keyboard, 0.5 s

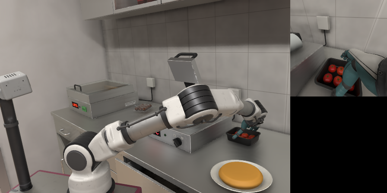R 424 513 1120, -32 86 40, 76 -2 65, 96, tips 15 -28 113, 21 120 115, 4 120 117, -12 120 113. Camera 551, -2 25 97, 100 9 0

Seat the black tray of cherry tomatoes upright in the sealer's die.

> f2 thumb 0 2 1 index 0 0 1 middle 1 0 0
